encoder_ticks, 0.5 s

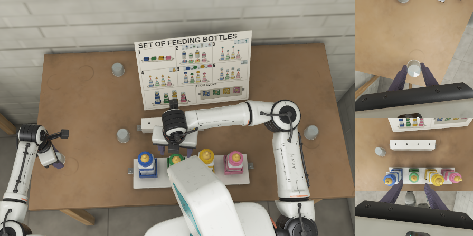R joints 107 11 -84 96 -73 97 106, 380 18 216, 0 0 -100, -33 -94 0, 75. L joints 90 63 -92 82 91 -89 -59, 497 434 78, 0 0 -100, -98 -22 0, 47. Torso joints 318. Base. Camera 0 83 1446, 37 -7 -93, -23 -97 -1
3261,2169,1090,3137,1220,3149,3256,75,3078,2770,1004,2979,3078,1037,1378,47,318,0,0,2048

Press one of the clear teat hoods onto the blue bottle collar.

3299,2159,1120,3096,1258,3191,3243,75,3101,2767,1020,2976,3083,998,1378,38,318,0,0,2048
